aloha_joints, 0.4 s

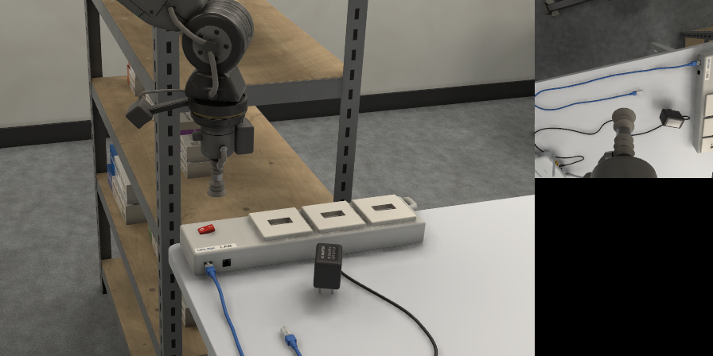R joints 28 20 0 106 0 54 -28, 460 -208 256, 0 0 -100, -2 100 0, 40. Torso joints 491. Camera 193 -1141 751, 30 85 -44, 95 -32 3
[0.484, 0.347, 0.005, 1.850, -0.003, 0.947, -0.493, 1.00, 0.491]

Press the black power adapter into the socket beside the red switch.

[0.338, 0.578, 0.035, 1.633, -0.023, 0.932, -0.321, 1.00, 0.491]
